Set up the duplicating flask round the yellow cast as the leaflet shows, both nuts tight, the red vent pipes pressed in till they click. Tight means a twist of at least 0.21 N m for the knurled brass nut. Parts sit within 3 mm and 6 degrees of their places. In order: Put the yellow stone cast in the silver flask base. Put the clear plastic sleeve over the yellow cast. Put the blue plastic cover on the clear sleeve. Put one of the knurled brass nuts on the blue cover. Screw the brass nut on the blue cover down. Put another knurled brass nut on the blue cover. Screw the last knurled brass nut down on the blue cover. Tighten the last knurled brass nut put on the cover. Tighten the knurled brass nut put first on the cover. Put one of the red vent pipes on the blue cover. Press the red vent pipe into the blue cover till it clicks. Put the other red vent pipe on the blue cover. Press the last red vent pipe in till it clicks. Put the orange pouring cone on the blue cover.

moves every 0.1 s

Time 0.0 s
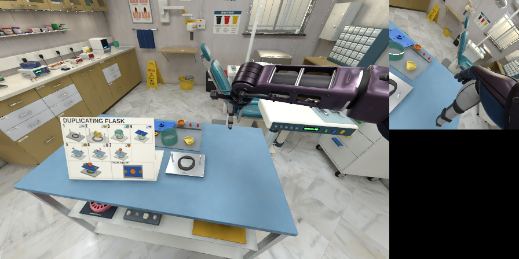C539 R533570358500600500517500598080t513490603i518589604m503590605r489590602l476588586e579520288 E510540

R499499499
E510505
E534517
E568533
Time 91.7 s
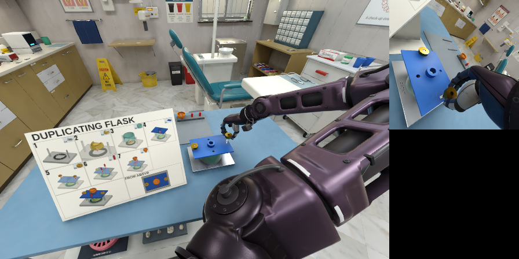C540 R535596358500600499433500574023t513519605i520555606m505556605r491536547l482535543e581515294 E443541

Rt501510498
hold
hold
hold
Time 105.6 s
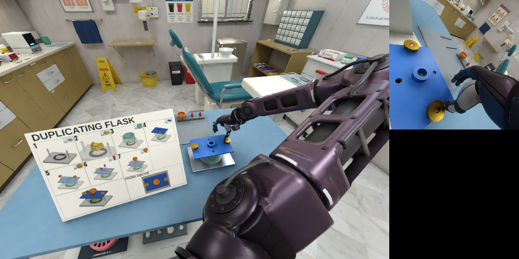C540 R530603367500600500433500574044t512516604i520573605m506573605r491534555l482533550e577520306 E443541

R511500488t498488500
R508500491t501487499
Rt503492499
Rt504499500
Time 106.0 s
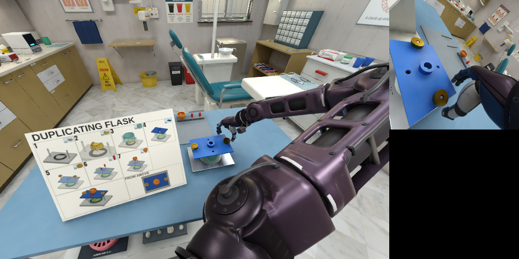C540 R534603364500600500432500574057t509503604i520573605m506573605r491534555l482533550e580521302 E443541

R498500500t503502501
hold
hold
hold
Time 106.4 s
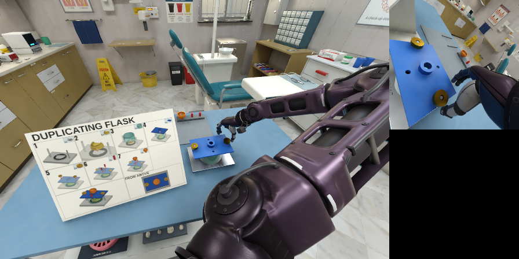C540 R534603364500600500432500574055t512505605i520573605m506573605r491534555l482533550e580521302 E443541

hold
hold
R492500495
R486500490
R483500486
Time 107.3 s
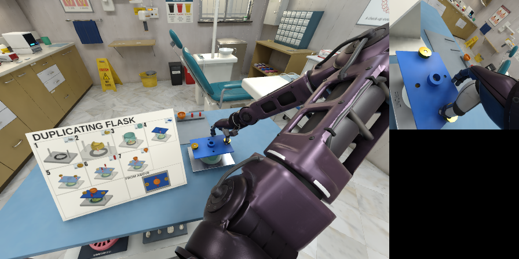C540 R527603361500600500432500574058t517503604i520573605m506573605r491534555l482533550e570511308 E443541

R489500511t500506500
R498500511t497507500
R508500511500500499500t496504500
R514500512t496500500
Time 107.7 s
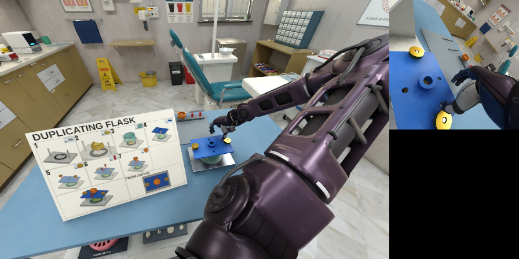C540 R527603365500600500433500574049t518511604i520573605m506573605r491534555l482533550e572514309 E443541

R515501512t493496500
R512501503500500500500t492492500
R510501492t493490500
R510500486t498493500
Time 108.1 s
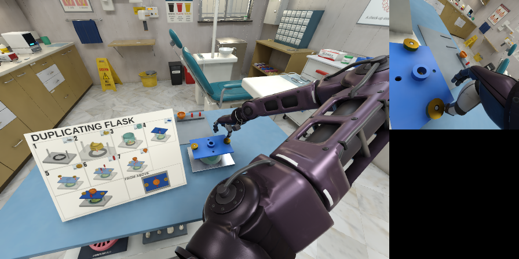C541 R531603367500600500433500574048t510512604i520573605m506573605r491534555l482533550e577520305 E443541

R509500486t501491500
R501500487t503491500
R490500487t504494500
R484500487t504497500
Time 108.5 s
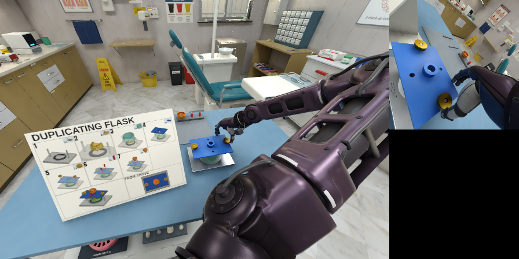C540 R531603362500600500433500574060t509500604i520573605m506573605r491534555l482533550e577517303 E443541

R484500487
R485500495t506503501
R487500506t503504501
R488500511t500504500
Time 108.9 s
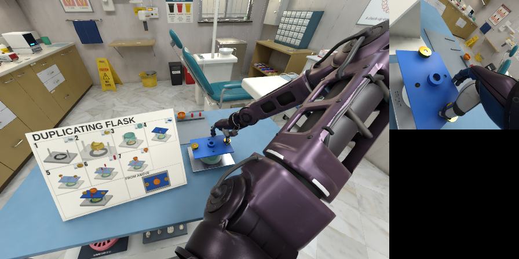C540 R528603361500600500433500574059t515501604i520573605m506573605r491534555l482533550e570510308 E443541

R489500511t498505500
R497500511t496508500
R507500513t495508500
R514500514t493507500
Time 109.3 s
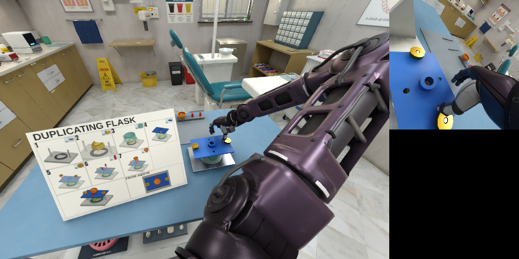C540 R527603366500600500433500574053t523507604i520573605m506573605r491534555l482533550e572514310 E443541

R516501514
R514501505t485498500
R511501493t487494500
R509499486t497495500
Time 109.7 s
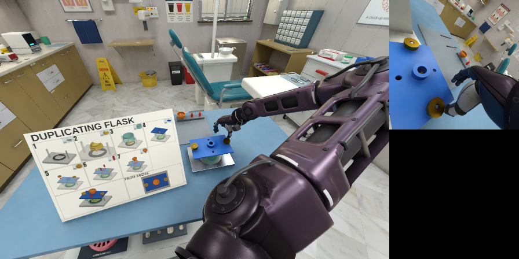C540 R532603366500600500433500574051t507510604i520573605m506573605r491534555l482533550e577521306 E443541

R509499487t502496500
R506500492t505496500
Rt505496500
Rt503499500
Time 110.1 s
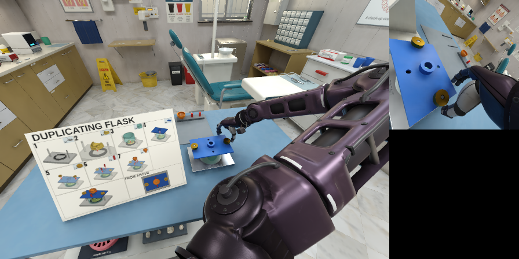C540 R534603364500600500433500574055t511505604i520573605m506573605r491534555l482533550e580521302 E443541

R499500500t501500500
hold
hold
R499499495500497500500
R500500490500494500500
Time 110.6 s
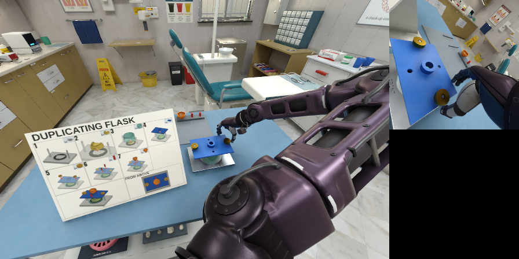C540 R535603364500600500432500573055t513505604i520573605m506573605r491534555l482533550e581522301 E443541

R500500486500492500500
R500500486500491500500
R500500488500488500500
R499500491499485500500
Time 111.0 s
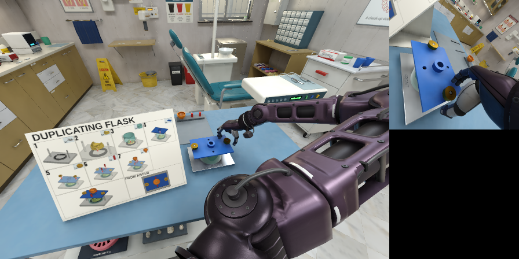C540 R535604358500600500421500562055t513505604i520573605m506573605r491534555l482533550e585527296 E443541

R499500495499482499500
R499500499500481499500
R498500500500480500500
R498500500500481500500
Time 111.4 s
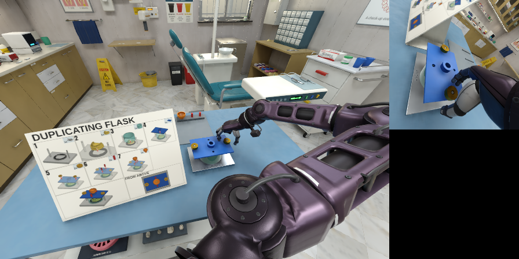C540 R535604357500600500409500542055t513505604i520573605m506573605r491534555l482533550e588537296 E443541

R498499499500481500500
R499499499500481500500
R499499500500480500500
R499500500500480500500
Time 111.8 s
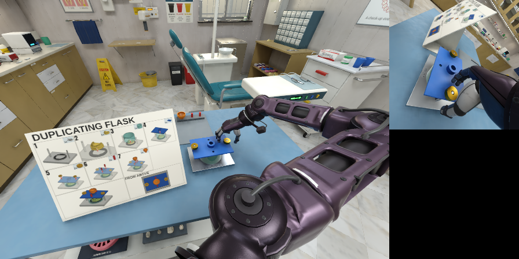C540 R535603357500600500401500513055t513505604i520573605m506573605r491534555l482533550e587543299 E443541

R498500500500480500500
R498500500499481500500
R499500500499481499500
R499500500500481499500
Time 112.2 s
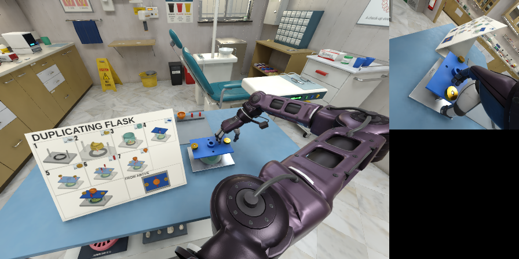C540 R535604357500600499401500487055t513505604i520573605m506573605r491534555l482533550e585546304 E443541

R499500500500481500500
R498499499500482500500e491499515
R499500499500485500500
R499500499500490499500e493493510
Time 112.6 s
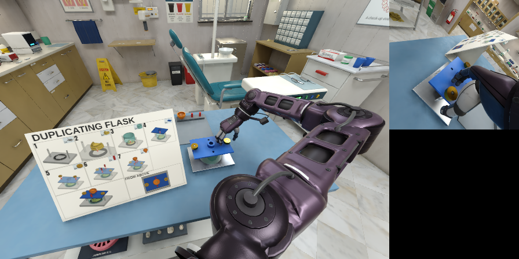C540 R535604357500600500406500465055t513505604i520573605m506573605r491534555l482533550e582546309 E443541

R499500500500495499500
hold
hold
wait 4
Rt500506500i500495500m500495500
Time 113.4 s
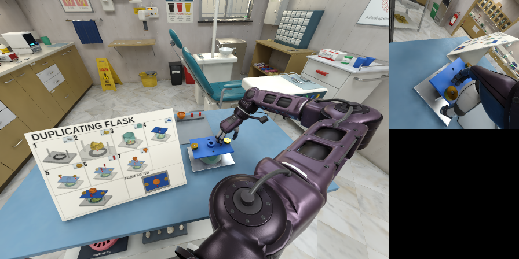C540 R535603357501600500407500462055t513505604i520573605m506573605r491534555l482533550e581544311 E443541

Re499497501
Rt500506500i500495500m500495500
R498500500t500505500i500495500m500495500
Rt500504500i500495500m500495500
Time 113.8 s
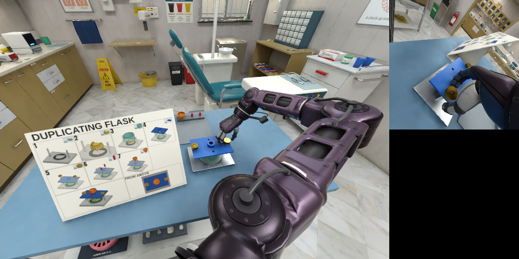C540 R535604358501600500407500462043t513512604i520567605m506567605r491534555l482533550e581544311 E443541

Rt500504500i500495500m500496500
Rt500504500i500495500m500496500
Rt500504500i500495500m500496500
Rt500504500i500495500m500496500
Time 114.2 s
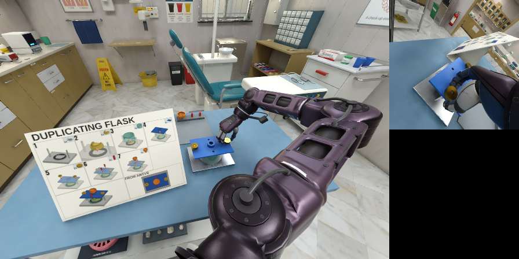C540 R535604358501600500407500462031t513517604i520560605m506561605r491534555l482533550e581544311 E443541

Rt500504500i500495500m500496500
Rt500504500i500495500m500496500
Rt500504500i500499500m500496500
Rt500499500m500496500
Rt500506499i499495499m500498500
Rt501519495i499488497m499493497r500500498l500500498
Rt503529490i498484495m499488495l501500498
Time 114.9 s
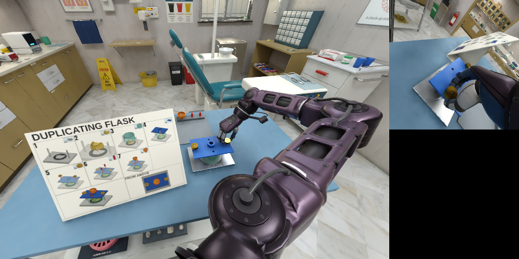C540 R535604358501600500407500462024t512520604i520557606m505557605r491534555l482533550e581544311 E443541

Ri498484495m499488495r500500497
Rt504528489i497483494m500487494l501501498
Rt504528489i498482494r500500498
Rt504529489i498482494m500486495r500500498l500500498
Rt504529488m499486494r500500498l500500498
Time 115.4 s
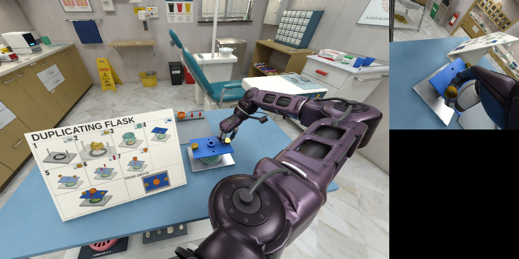C540 R535604358501600500407500462022t512522604i521556606m506556605r492534552l482533547e581544311 E443541

Rt504530487r500500498
Rt505531487i496482494r500500498l500501498
Rr500501498
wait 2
Ri496481493m500485494r500501499l500501499
hold
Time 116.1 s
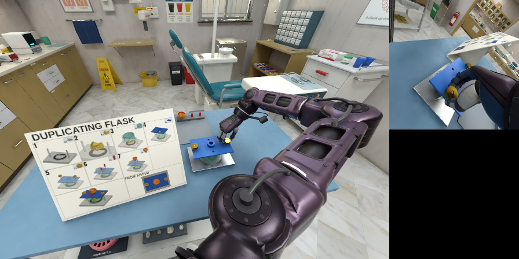C540 R535604358501600500407500462022t512522604i520556606m505556605r492535548l482535544e581544311 E443541

hold
R499500499500500500500
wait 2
R499500499500506500500
R499500499500516500500
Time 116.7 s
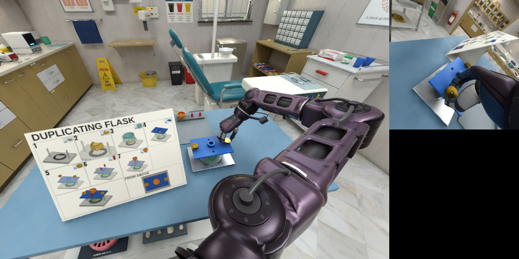C540 R535604357500600500406500467022t512521604i519556606m505555605r492535548l482535543e581544310 E443541

R499500499500525500500
R499500499500528500500
R499500500500529500500
R499500500500529500500
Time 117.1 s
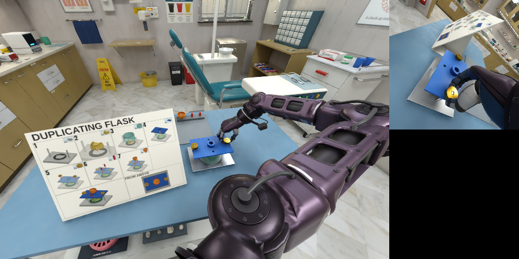C540 R535604358500600499400500499022t510521604i519555606m505556605r492535548l482535543e585541304 E443541

R499499500501529500500t508532486m499485493r500501499
R499500500501529500500e502479487
R499500500500529500500
R499500500500529499500
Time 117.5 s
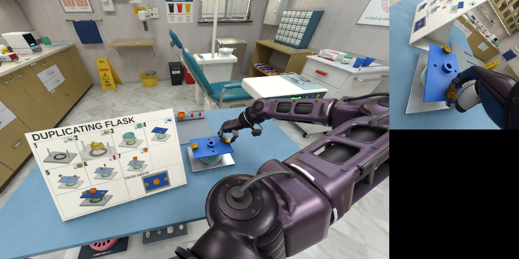C540 R535604358500600499409500542021t509522604i519555606m505556605r492536547l482535543e586533298 E443541

R499499500500529499500t511532487
R500499500500529500500
R500500500500525500500
R499500500501518500500
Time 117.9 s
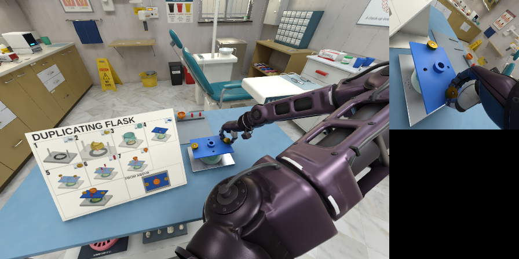C540 R535604357500600499429501570021t510522604i520554606m504557605r492536547l482535543e580518299 E443541

R500500500501513500500
R501500501500511500500
R501500501500510499500t512532486i498484493
R499500500500499500500
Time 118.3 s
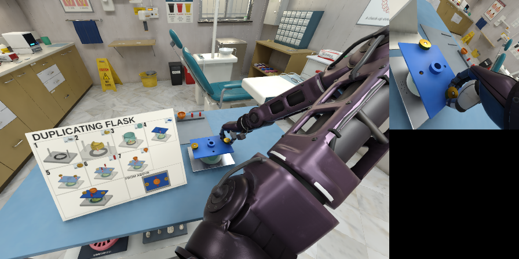C540 R535604357500600500439500579020t509522604i521553605m504557605r492536547l482535543e572509304 E443541

hold
hold
hold
Rt511531486i495483494m500484493
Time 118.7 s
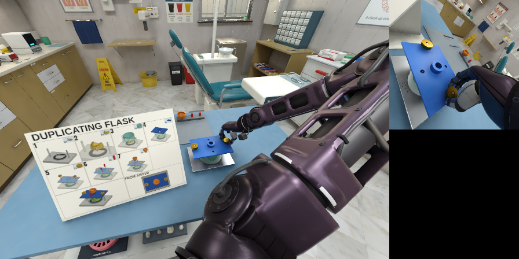C540 R535604357500600500435500576020t511522604i522554605m504556605r492536547l482535543e575512302 E443541

hold
R499500499500503500500
R499500499500507500500
R499500500500507500500
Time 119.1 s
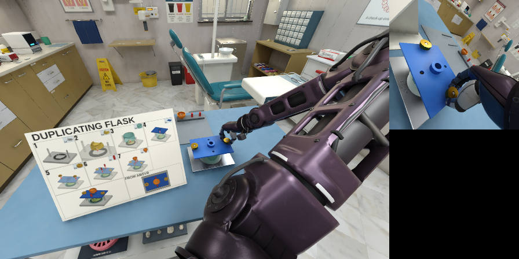C540 R534604357499600500439500579021t511522604i520554605m504557605r492536547l482535543e573510303 E443541

R499500500500506500500
R500499500500504500500
R500500500500504500500
R499500500500504499500
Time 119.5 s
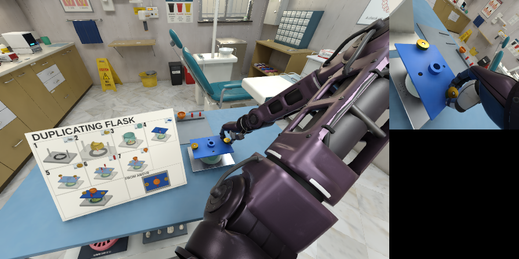C540 R535604357499600500442500582021t511522604i519554605m505557605r492536547l482535543e569507305 E443541

R499500499500500500500
hold
Rt512532486
hold
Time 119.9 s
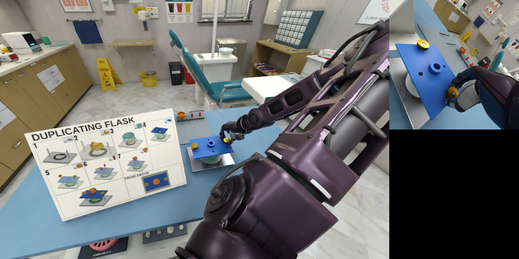C540 R534604357499600500441500581021t511522604i519554605m504557605r492536547l482535543e570507305 E443541

hold
Rt510526490i498486495m500486494
Rt504510497i499495498m500494498
R499499500t500499500i500501500m500501500
Rt500497500i500503500m500503500
Rt501496500i499505500m500505500
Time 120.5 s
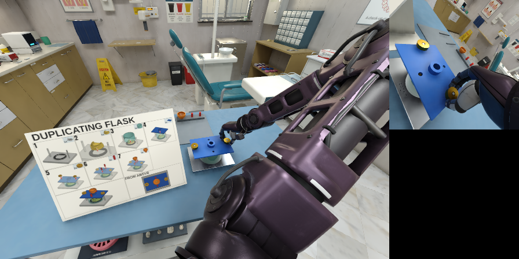C540 R534604357499600500441500581024t510520604i520555605m504558605r492536547l482535543e570507305 E443541

Rt502486500i500516500m500515500r500500502l500499503
Rt502485500i500519499m500515500r500498505
R499500499t501489500i500513500m501509500r500499503l501498503
Rt501496500i500504500r500498505l501499503
